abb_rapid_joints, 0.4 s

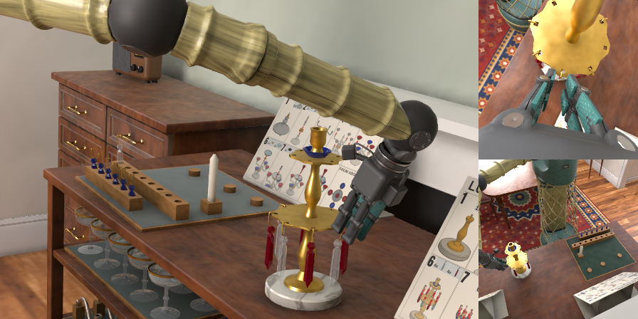R joints 86 61 70 57 125 80 -118, 768 -652 172, -11 41 -91, 96 27 0, 22. Torso joints 847. Base. Camera -111 -1728 657, 49 83 -26, 87 -49 7
MoveAbsJ [85.6,61.1,70.1,56.7,125.2,79.8,-118.0], vmax, fine, tool0;
g_MoveTo 21.9;
Set_torso [847.1];
Set_base [0.0,0.0,0.0];

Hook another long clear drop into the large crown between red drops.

MoveAbsJ [85.7,60.7,70.2,55.3,125.4,80.7,-118.7], vmax, fine, tool0;
g_MoveTo 22.0;
